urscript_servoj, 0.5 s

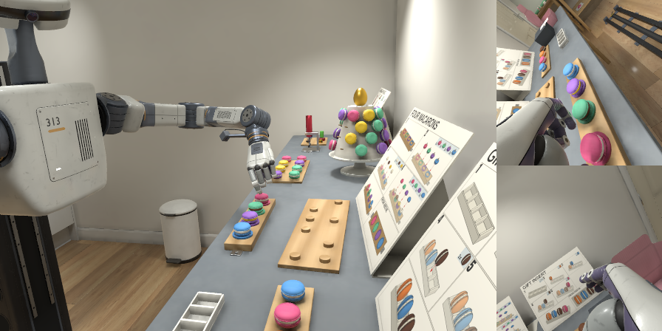R joints -7 47 76 129 -87 85 -111, 351 -447 346, 61 72 -31, 77 -63 7, 96, tips 15 -12 123, 21 106 124, 4 106 125, -13 107 122, -28 104 102. L joints 64 71 -67 106 107 -60 -61, 498 278 55, 19 1 -98, -10 100 -1, 32, tips 16 -15 108, 16 -79 108, 6 -44 73, -10 -40 64, -22 -40 57. Torso joints 598. Base. Camera 725 -673 377, -26 94 -24, 97 25 -7
servoj([-0.1238, 0.8264, 1.3340, 2.2430, -1.5226, 1.4885, -1.9384]) # right
rq_move(0) # right
set_thumb([0.015, -0.012, 0.123]) # right
set_index([0.021, 0.106, 0.124]) # right
set_middle([0.004, 0.106, 0.125]) # right
set_ring([-0.013, 0.107, 0.122]) # right
set_little([-0.028, 0.104, 0.102]) # right
servoj([1.1171, 1.2433, -1.1749, 1.8564, 1.8730, -1.0506, -1.0709]) # left
rq_move(171) # left
set_thumb([0.016, -0.015, 0.108]) # left
set_index([0.016, -0.079, 0.108]) # left
set_middle([0.006, -0.044, 0.073]) # left
set_ring([-0.010, -0.040, 0.064]) # left
set_little([-0.022, -0.040, 0.057]) # left
set_torso([0.598])
set_base([0.000, 0.000, 0.0000])

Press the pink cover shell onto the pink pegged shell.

servoj([1.1860, 1.4418, -1.0780, 2.0357, 1.8784, -1.0587, -0.9192]) # left
set_index([0.016, -0.079, 0.109]) # left
set_middle([0.006, -0.043, 0.074]) # left
set_ring([-0.010, -0.040, 0.066]) # left
set_little([-0.021, -0.040, 0.058]) # left
